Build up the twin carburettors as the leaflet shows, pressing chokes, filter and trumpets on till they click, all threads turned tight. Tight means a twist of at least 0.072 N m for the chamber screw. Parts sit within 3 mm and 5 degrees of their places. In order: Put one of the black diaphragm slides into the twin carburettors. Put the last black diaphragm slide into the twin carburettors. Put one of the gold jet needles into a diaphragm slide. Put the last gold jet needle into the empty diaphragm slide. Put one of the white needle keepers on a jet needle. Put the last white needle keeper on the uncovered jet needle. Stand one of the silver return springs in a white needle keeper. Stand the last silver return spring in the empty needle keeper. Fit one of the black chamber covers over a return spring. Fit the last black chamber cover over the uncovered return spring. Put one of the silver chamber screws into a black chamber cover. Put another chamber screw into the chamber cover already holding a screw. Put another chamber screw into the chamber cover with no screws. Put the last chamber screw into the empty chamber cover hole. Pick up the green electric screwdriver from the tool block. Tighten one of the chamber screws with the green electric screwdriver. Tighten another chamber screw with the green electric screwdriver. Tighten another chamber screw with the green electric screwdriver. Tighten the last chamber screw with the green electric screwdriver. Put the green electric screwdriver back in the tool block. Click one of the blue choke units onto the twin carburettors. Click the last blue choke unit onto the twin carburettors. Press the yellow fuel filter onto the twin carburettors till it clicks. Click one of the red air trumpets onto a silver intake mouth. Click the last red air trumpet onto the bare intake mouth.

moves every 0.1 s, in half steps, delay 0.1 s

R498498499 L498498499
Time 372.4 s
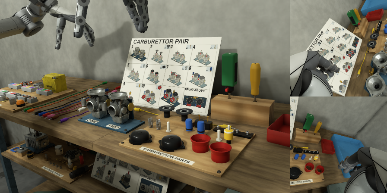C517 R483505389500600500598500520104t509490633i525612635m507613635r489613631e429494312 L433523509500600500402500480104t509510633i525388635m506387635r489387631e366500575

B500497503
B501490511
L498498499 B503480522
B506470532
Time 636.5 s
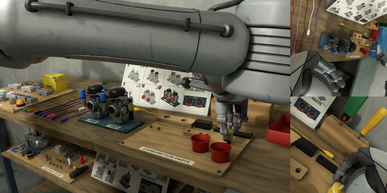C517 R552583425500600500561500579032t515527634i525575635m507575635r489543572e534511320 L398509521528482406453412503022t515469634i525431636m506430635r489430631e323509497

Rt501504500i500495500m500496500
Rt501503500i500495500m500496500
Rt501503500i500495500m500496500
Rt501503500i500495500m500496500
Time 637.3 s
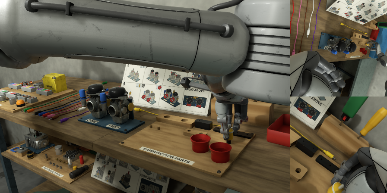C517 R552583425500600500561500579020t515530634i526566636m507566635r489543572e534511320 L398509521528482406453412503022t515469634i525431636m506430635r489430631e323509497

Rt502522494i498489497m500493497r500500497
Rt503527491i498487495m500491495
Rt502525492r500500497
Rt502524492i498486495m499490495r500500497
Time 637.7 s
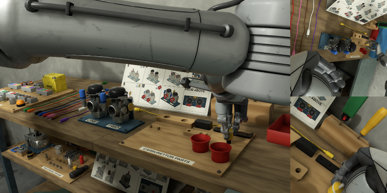C517 R552583425500600500561500579015t516534634i526565635m507565635r489543569e534511320 L398509521528482406453412503022t515469634i525431636m506430635r489430631e323509497

Rt502524491r500500497
Rt502525491r500500497
Rt502525491i497486495r500500497
Rt502525491i497485495m500489495r500501497
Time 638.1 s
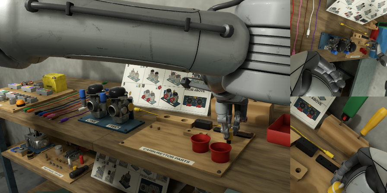C517 R552583425500600500561500579015t516534634i526565636m506565635r489543565e534511320 L398509521528482406453412503022t515469634i525431636m506430635r489430631e323509497

R498494499t503526490r500501497
R498474499t503527490i497484494
R496452501t503527490r500501498
R481432515t503527490i496484494m499488495
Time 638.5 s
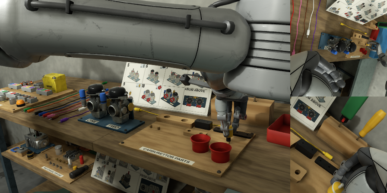C517 R552579426500600500561500579015t516534634i527564636m507565635r489545562e535509320 L398509521528482406453412503022t515469634i525431636m506430635r489430631e323509497

R462426530t503527490r500501499e505488530
R442442549t503529489r500502499
R429464563t504532487i496482493m499486494
R422472569t504533486i496481492m499486493
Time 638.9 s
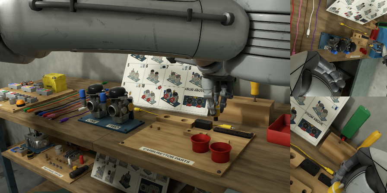C517 R541567436500600500561500579015t516534634i526565636m507565635r489547560e536508328 L398509521528482406453412503022t515469634i525431636m506430635r489430631e323509497

R420474569t504533486
R420476569t504532486
R420476567t503532486
R420476567t503532486
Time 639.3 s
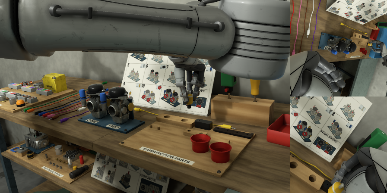C517 R524562451500600500561500579015t516534634i525565636m506565635r489547560e535509347 L398509521528482406453412503022t515469634i525431636m506430635r489430631e323509497

R420476569t503532486
R422476569t503532487
R422476567t503532487
R419476565t503532486e462502596
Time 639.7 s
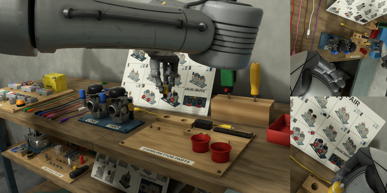C517 R507557467500600500561500579015t516534634i525565636m506565635r489547560e530509367 L397510521528482406453412503022t515469634i525431636m506430635r489430631e323509497

R419478565t503532486e457504593
R417482564t503532486e452502590
R416486560t503532486e447500587
R413490556t503532487e444500582
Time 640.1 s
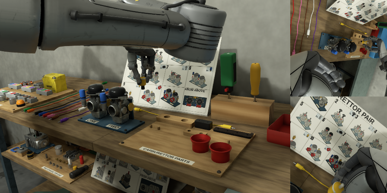C517 R489553481500600500561500579015t516534634i525565636m506565635r489547560e520509386 L397510521528482406453412503022t515469634i525431636m506430635r489430631e323509497

R410494553t502532487e439500579
R413498550t502532487e438498573
R420504544t502532487e438502565
R446518530t502532487
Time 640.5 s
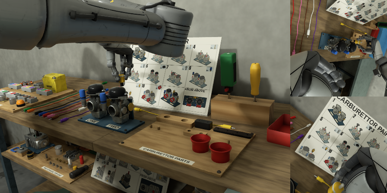C517 R471553493500600500561500579015t516534634i525565636m506565635r489547560e507509402 L397510521528482406453412503022t515469634i525431636m506430635r489430631e323509497

R470528513t502532486
R490520500t502532486
R500506498t502532487
R501500496500500502500t502532487
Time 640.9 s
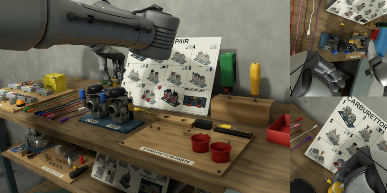C517 R467558495500600500561500579015t516534634i525565636m506565635r489547560e504511404 L398510521528482406453412503022t515469634i525431636m506430635r489430631e323509497

Rt502532487
Rt502532487
R501506494506500499500t502532487
R500516490510500500500t501532487
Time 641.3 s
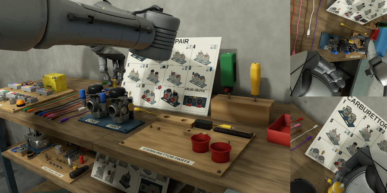C517 R467558495500600502561499579015t516534634i525565636m506565635r489547560e505511403 L397510521528482406453412503022t515469634i525431636m506430635r489430631e323509497

R500522492t501532487
R501524496t501532487
R499524496t501532487
R499526496t501532487
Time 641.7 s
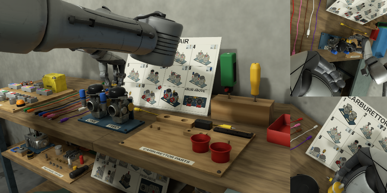C517 R467564494500600504561497579015t516534634i525565636m506565635r489547560e505515402 L397510521528482406453412503022t515469634i525431636m506430635r489430631e323509497

R499526496t501532487
R499530496t501532487
R501530496t504532486i498481493
Rt504532487
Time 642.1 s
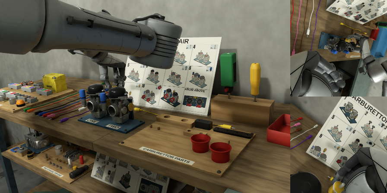C517 R467565494500600506561496579014t516535634i525565636m506565634r489547560e505515402 L397509521528482406453412503022t515469634i525431636m506430635r489430631e324509497

Rt504532487
Rt503532487
R499524496t503532487i496482493
R499516496t503532487
R499508496t503532487e494512501
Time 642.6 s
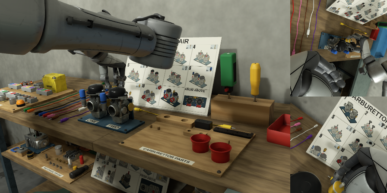C517 R467565494500600505561496579014t516535633i526565636m506565634r489547560e505515402 L397510521528482406453412503022t515469634i525431636m506430635r489430631e324509497

R499500496t503532487
R499492496t503532487
R499492496t504532487
Rt504532486
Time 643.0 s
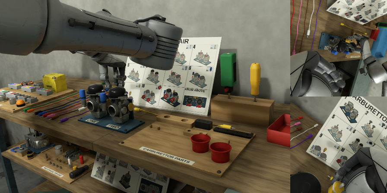C517 R467565494500600504561497579015t516535634i526565636m506565635r489547560e505516402 L398510522528482406453412503022t515469634i525431636m506430635r489430631e323509497

Rt504532486
Rt504532487
Rt502524491i498485495m500489495
Rt501509498i499495499m500496499
R500496498t500499500i499500500m500501500
Ri499501500
R499498496t500500499
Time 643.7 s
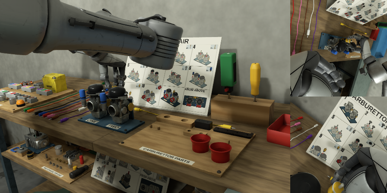C517 R467564494500600504561497579018t516533634i526567636m506567635r489547560e505516402 L397509521528482406453412503022t515469634i525431636m506430635r489430631e323509497

Rt500500499i500501499m500501499
Rt500498499i500502499m500503499
Rt499494500i500508499m500507500r500499503
Rt499494501m500509501r500497506
Rt499496501i500505500m500505501r500497507
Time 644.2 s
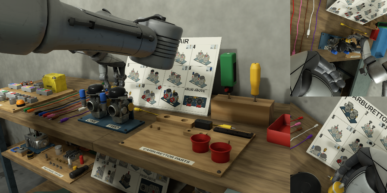C517 R467564494500600504561497579024t515530633i526570635m506571634r489547561e505516402 L397510521528482406453412503022t515469634i525431636m506430635r489430631e323509497

Ri500501500m500501500r500498507
Ri500499500r500499505
hold
R501486498t499497500i500503500m500503500r500500502
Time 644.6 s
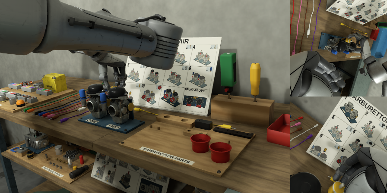C517 R467564494500600504561497579033t515526634i526575635m506575635r489543570e505516402 L397510521528482406453412503022t515469634i525431636m506430635r489430631e323509497

R501464496t499493500i500507500m500507500
R509448485500502500500t498490500i500510500m500510500
R523442468500504500500t498489500i500511500m500511500
R541454449498508499500t498490500i500510500m500509500
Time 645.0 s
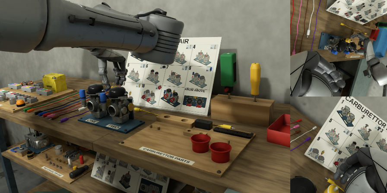C517 R468557493500600504562497578049t513518634i526583635m507584635r489543571e508510400 L397510521528482406453412503022t515469634i525431636m506430635r489430631e323509497

R557478430496510499500t499494500m500506500e544494454
R565494422496510499500e549506440
R568500417495510497500e550504434
R568504417495512497500
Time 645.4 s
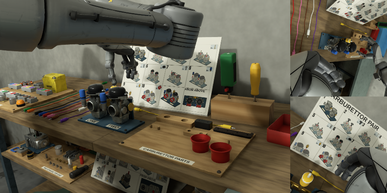C517 R480552478501600503567497574064t512511634i526591635m507591635r489543571e519509388 L398509521528482406453412503022t515469634i525431636m506430635r489430631e323509497

R566508418493512498500
R565512420494512499500
R567516420496512499500e535506425
R567520420495512497500e533506424
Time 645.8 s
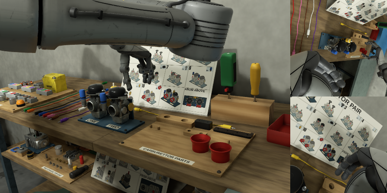C517 R494554461502600500573498568064t512511634i526591635m507591635r489543571e528509372 L397510521528482406453412503022t515469634i525431636m506430635r489430631e323509497

R567520420495510497500e528502423
R565520420493510498500e525500424
R565522420493512498500
R563522423495512497500
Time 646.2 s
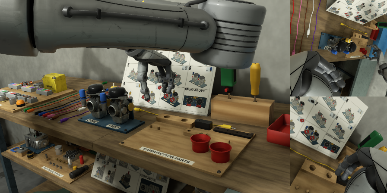C517 R508559444504600496579499562064t512511634i526591635m507591635r489543571e534509354 L397509521528482406453412503022t515469634i525431636m506430635r489430631e323509497

R563522423496512499500
R565522420496510499500
R565520422495510497500
R565520422495512497500
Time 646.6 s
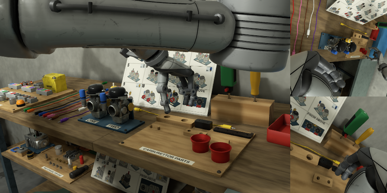C517 R522564427505600492583500555064t512511634i526591635m507591635r489543571e536506336 L397510521528482406453412503022t515469634i525431636m506430635r489430631e323509497

R563522423498512499500
R560520425498510499500
R556516433495510497500
R543512448
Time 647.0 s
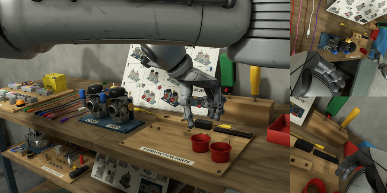C517 R536568411506599489588500548064t512511634i526591635m507591635r489543571e536501320 L398509521528482406453412503022t515469634i525431636m506430635r489430631e323509497

R527508467498504499500
R512504483
R504500493500502500500
hold
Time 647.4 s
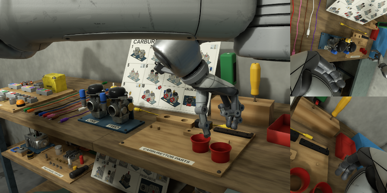C517 R541570405506599488589500546064t512511634i526591635m507591635r489543571e535500316 L398509521528482406453412503022t515469634i525431636m506430635r489430631e324509497

hold
hold
hold
R498500499
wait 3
R500520500
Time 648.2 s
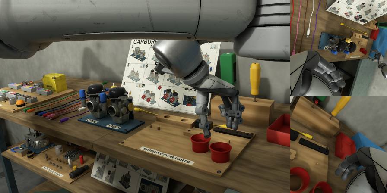C517 R541570405506599488589500545064t512511634i526591635m507591635r489543571e535500316 L398509521528482406453412503022t515469634i525431636m506430635r489430631e324509497

R502542501500500498500
R502556501
R500556502
R500546500
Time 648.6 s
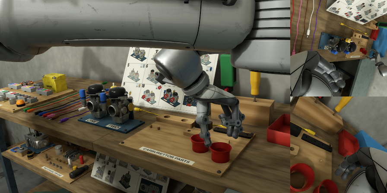C517 R541580406507599487589500545064t512511634i526591635m507591635r489543571e535506318 L398510521528482406453412503022t515469634i525431636m506430635r489430631e324509497

R500534498
R500516498
hold
hold
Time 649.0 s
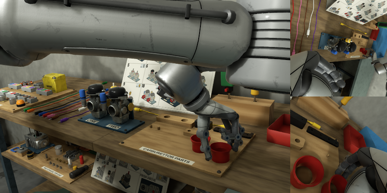C517 R541586406507599488589500545064t512511634i526591635m507591635r489543571e535509319 L398509521528482406453412503022t515469634i525431636m506430635r489430631e323509497

hold
Rt501504500i500496500m500497500
Rt501506500i500495500m500495500
Ri500495500
Rt501504500i500495500m500495500
Rt501504500i500495500m500495500
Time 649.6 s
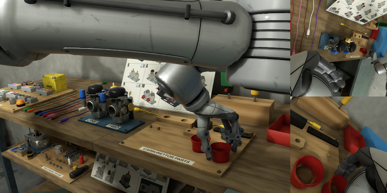C517 R541586406507599488589500545054t513516634i526586635m507587635r489543571e535509318 L398509521528482406453412503022t515469634i525431636m506430635r489430631e324509497

R500500498i500495500m500495500
Rt501504500i500495500m500495500
Rt501504500i500495500m500495500
Rt501504500i500495500m500495500
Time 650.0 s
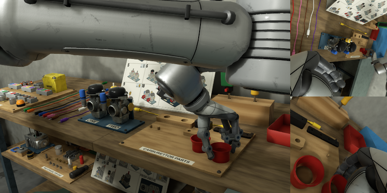C517 R541586406507599488589500545045t513520634i526581635m506581635r489543571e535509318 L398509521528482406453412503022t515469634i525431636m506430635r489430631e324509497

Rt500499500i500495500m500501500
Rt501515497i499493499m500494498r500500499
Rt503532491i498487496m500487495r500500497
Rt505544484i498481494m500480493
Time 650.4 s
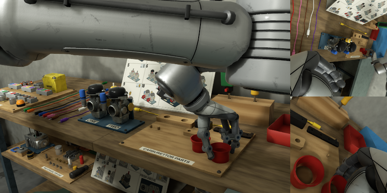C517 R541586406507599488589500545040t514521634i526577636m507579635r489543571e535509318 L398509521528482406453412503022t515469634i525431636m506430635r489430631e324509497

Rt504541485i498480494r500500497
Rt504541485i497478494m499479493r500500497
Rt504540485r500500497
Rt504540485r500500497
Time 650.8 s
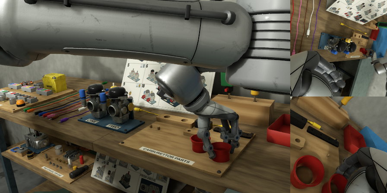C517 R541586406507599488589500545038t514524634i526577635m507578635r489543567e535509318 L398509521528482406453412503022t515469634i525431636m506430635r489430631e324509497

Rt504540485r500501497
Rt504540485r500501497
R500486498t504540485r500501497
R500462498t504540485
